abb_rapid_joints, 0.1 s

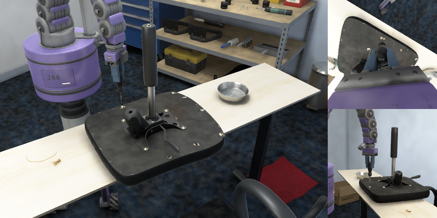R joints -45 9 2 30 -6 10 -17, 333 299 213, 1 2 -100, -91 41 0, 29. Torso joints 103. Base. Camera 1474 411 826, -82 5 -57, 7 100 -1
MoveAbsJ [-45.0,8.9,2.2,30.2,-6.4,10.5,-17.5], vmax, fine, tool0;
g_MoveTo 28.5;
Set_torso [103.0];
Set_base [0.0,0.0,0.0];

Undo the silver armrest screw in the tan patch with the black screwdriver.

MoveAbsJ [-46.7,9.0,6.5,29.9,-19.4,11.4,-38.2], vmax, fine, tool0;
g_MoveTo 0.0;
